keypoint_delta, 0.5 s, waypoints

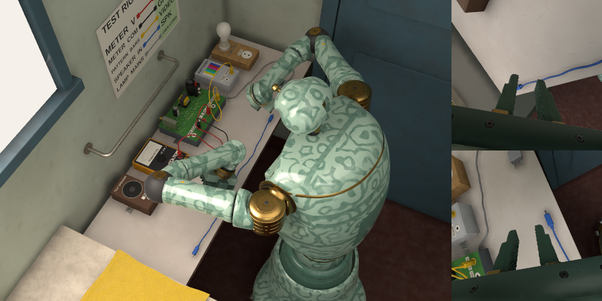R 93 1565 1287, 12 85 52, 77 25 -58, 26. L -112 1584 884, -44 81 -37, 85 52 12, 26. Base. Camera 1684, -3 82 56, 100 3 0

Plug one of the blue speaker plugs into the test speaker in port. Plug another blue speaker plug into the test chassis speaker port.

R496525474513522469523501480 L463527415541490462535527510 B500500500
